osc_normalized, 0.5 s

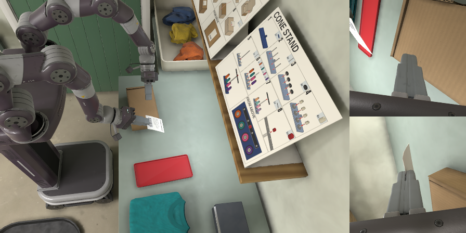R 469 -124 153, 86 4 -50, -50 -2 -87, 0. L 493 29 123, -3 -70 -72, -14 71 -69, 0. Base. Camera 441 -700 1075, 14 53 -83, 99 -15 7

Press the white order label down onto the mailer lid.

[-0.204, 0.692, -0.045, 0.010, 0.005, 0.033, 1.00, 0.000, 0.003, 0.000, 0.000, 0.000, 0.000, 1.00, 0.000, 0.000, 0.000]
